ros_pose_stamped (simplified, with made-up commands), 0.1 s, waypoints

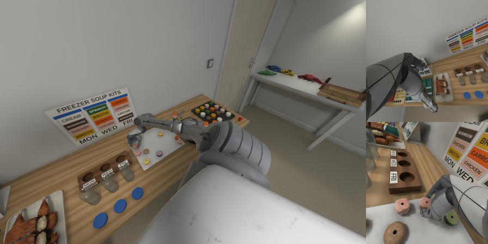R 663 -348 34, -16 25 -96, 84 54 0, 15, tips 15 29 134, 17 72 135, 7 47 76, -11 44 68. L 473 118 636, 0 0 -100, -100 0 0, 104, tips 9 10 133, 25 -112 135, 6 -113 135, -11 -113 131. Base. Head -59 43. Camera 99 -72 765, 37 -63 -68, -86 -51 0
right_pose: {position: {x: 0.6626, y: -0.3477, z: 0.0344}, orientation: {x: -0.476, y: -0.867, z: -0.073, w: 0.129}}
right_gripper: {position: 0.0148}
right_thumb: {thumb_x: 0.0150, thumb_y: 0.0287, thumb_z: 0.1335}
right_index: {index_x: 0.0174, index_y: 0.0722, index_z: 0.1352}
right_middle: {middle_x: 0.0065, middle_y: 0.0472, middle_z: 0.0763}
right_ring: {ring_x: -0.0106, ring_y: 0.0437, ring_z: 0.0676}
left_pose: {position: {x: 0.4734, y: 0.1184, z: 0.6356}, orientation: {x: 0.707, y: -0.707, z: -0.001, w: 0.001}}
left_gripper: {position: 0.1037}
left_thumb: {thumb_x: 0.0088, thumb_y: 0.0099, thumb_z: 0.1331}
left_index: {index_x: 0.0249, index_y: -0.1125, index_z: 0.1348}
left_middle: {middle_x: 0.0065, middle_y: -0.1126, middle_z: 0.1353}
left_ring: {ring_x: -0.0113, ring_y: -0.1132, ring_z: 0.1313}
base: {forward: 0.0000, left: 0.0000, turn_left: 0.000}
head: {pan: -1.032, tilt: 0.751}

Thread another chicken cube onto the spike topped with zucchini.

right_pose: {position: {x: 0.6485, y: -0.3671, z: 0.0627}, orientation: {x: -0.476, y: -0.867, z: -0.073, w: 0.129}}
right_gripper: {position: 0.0001}
right_thumb: {thumb_x: 0.0159, thumb_y: 0.0395, thumb_z: 0.1309}
right_index: {index_x: 0.0181, index_y: 0.0621, index_z: 0.1326}
right_middle: {middle_x: 0.0065, middle_y: 0.0473, middle_z: 0.0722}
right_ring: {ring_x: -0.0106, ring_y: 0.0442, ring_z: 0.0635}
left_pose: {position: {x: 0.4733, y: 0.1188, z: 0.6356}, orientation: {x: 0.707, y: -0.707, z: -0.001, w: 0.001}}
base: {forward: 0.0002, left: -0.0002, turn_left: 0.000}
head: {pan: -1.023, tilt: 0.752}
